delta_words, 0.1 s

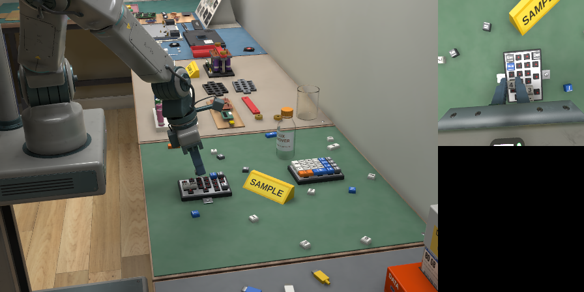R -59 606 1119, 25 97 4, 17 0 -98, 16. Base. Camera 652, -1 44 90, 100 2 0

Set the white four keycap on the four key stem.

R right 1 down 3 near 1 close 5 B500500500
